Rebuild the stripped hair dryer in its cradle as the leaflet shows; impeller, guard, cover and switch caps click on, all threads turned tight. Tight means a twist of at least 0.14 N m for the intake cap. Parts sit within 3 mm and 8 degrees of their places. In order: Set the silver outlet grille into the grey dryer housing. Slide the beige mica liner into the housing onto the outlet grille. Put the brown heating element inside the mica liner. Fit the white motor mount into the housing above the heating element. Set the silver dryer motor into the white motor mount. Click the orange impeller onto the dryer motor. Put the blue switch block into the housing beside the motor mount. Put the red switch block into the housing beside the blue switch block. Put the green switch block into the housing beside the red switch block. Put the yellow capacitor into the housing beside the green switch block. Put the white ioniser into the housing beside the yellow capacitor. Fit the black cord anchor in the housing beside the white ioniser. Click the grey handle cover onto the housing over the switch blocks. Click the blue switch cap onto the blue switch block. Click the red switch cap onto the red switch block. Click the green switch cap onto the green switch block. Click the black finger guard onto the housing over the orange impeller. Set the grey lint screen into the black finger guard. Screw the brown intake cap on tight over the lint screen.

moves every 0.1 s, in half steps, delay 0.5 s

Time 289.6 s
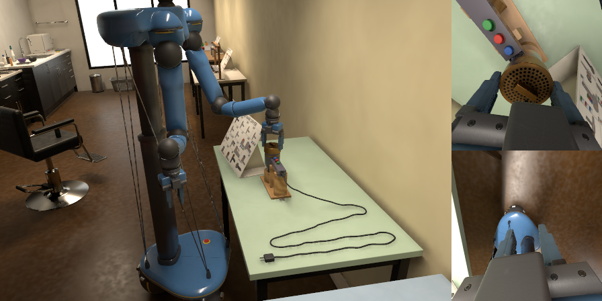C524 R443678532500600500412500453040e440639609 L550674647500600500433500575084e486630692

L500502500500556500500
L500502500500520500500
hold
hold
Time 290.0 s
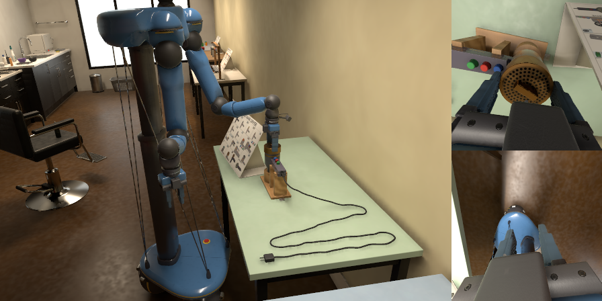C524 R443678532500600500412500453040e440639609 L550674647500600500504500600084e486630692

hold
L502500498500498500510
hold
hold
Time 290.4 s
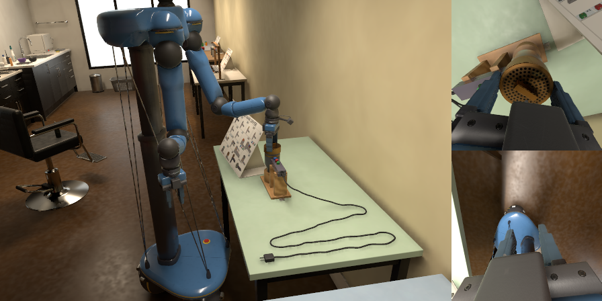C524 R443678532500600500412500453040e440639609 L550674647500600500539500592084e486630692

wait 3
L498500500500492500500
L498500500500456500500
L500498500500416500500
L500498500500400500500
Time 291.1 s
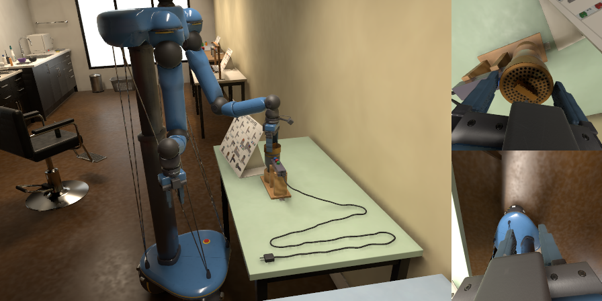C524 R443678532500600500412500453040e440640609 L550674647500600500538500592094e486630692

L500500500500396500500
L500500500500396500500
L500500500500396500500
L500500500500396500500
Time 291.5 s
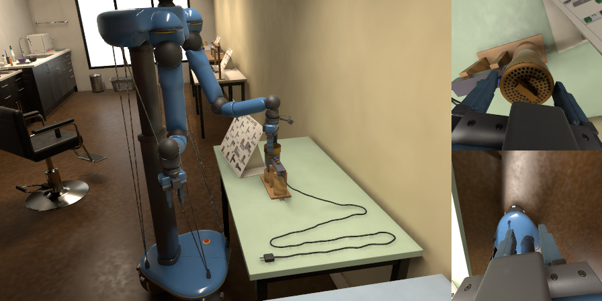C524 R443678532500600500412500453040e440639609 L550674647500600500516500599094e486630692

L500500502500396500500
L500500502500396500500
L500500500500396500500
L500498500500396500500
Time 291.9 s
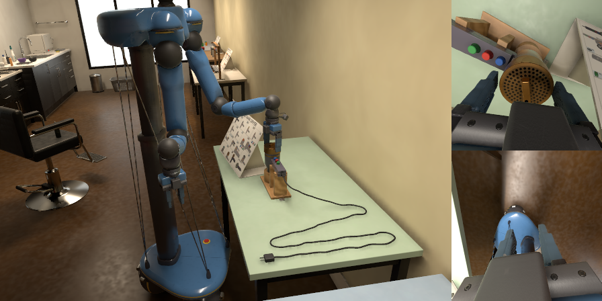C524 R443678532500600500412500453040e440639609 L550674647500600500448500586094e486630692

L500498500500398500500
L500500500500398502500
L500500500500396502500
L500500500500396500500
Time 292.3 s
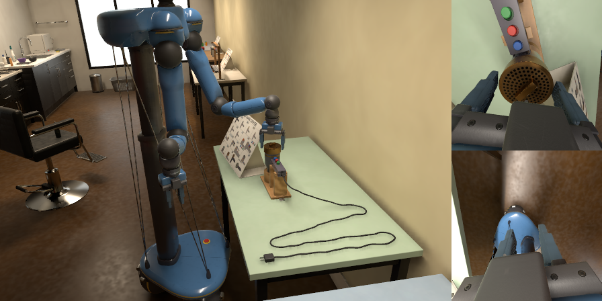C524 R443678532500600500412500453040e440639609 L550674647500600500403500522094e486630692

L500500500500396500500
L500498500500396500500
L500498502500398500500
L500500502500398500500
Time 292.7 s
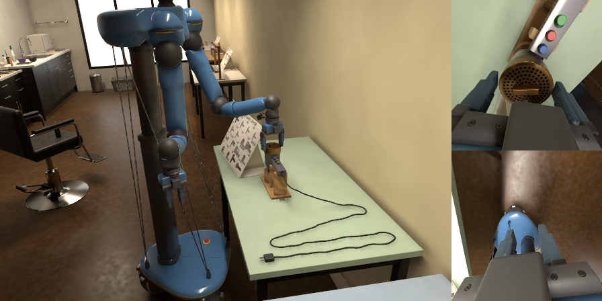C524 R443678532500600500412500453040e440639609 L550674647500600500416500446094e486630692

L500500500500404500497
L500500500500440500500
hold
hold
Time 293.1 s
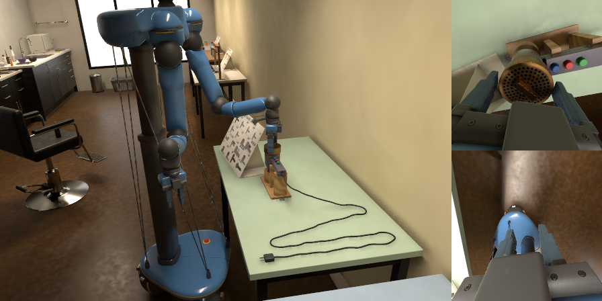C524 R443678532500600500412500453040e440639609 L550674647500600500490500400094e486630692

L500498500500500500497
hold
L500500500500500500497
hold
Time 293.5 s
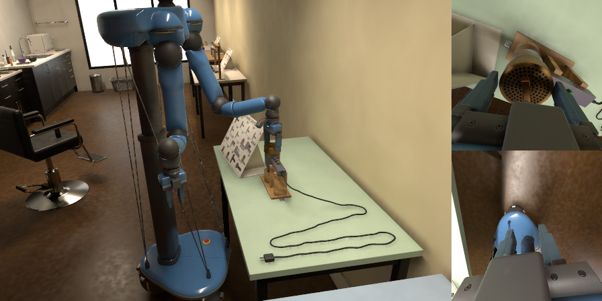C524 R443678532500600500412500453040e440639609 L550674647500600500544500410094e486630692

L498500500500500500497
hold
L500500500500508500497
L500500500500546500497
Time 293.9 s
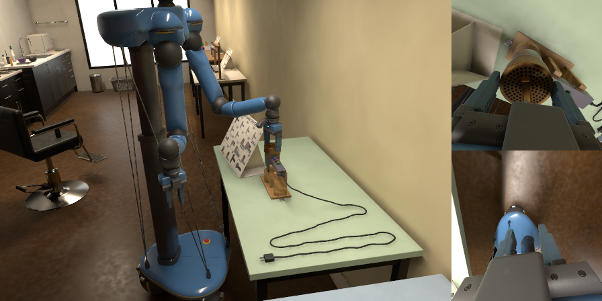C524 R443678532500600500412500453040e440639609 L550674647500600500545500411085e486630692

L500502500500584500497
L500502500500600500497
L500502500500604500500
L500502500500604500497
L500502500500604500500
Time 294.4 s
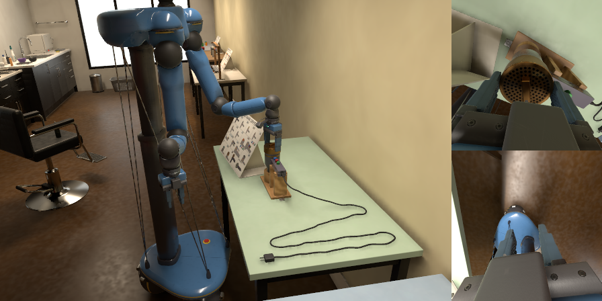C524 R443678532500600500412500453040e440639609 L550674647500600500538500408085e486630692

L500502500500604500500
L498502500500604500500
L498502500500604500500
L500502500500604500500
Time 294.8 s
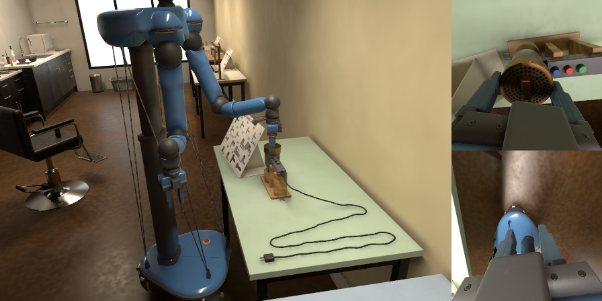C524 R443678532500600500412500453040e440639609 L550674647500600500464500407084e486630692

L500502500500604500500
L500502500500604500500
L500502500500602500500
L500502500500602500500
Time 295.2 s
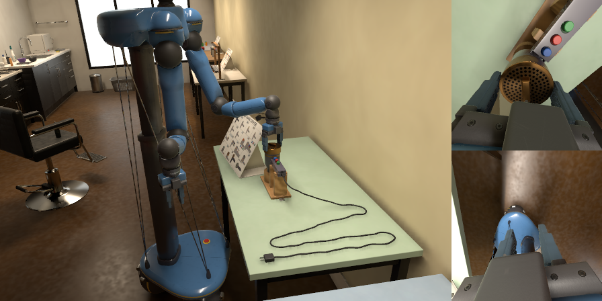C524 R443678532500600500412500453040e440639609 L550674647500600500412500452084e486630692

L498502500500604500500
L498502500500604500500
L500502500500604500500
L500502500500604500500
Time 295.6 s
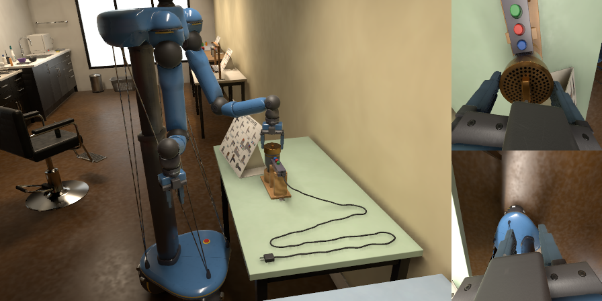C524 R443678532500600500412500453040e440639609 L550674647500600500408500539084e486630692

L500502500500604500500
L500500500500598500500
L500500500500560500500
L500500500500522500500
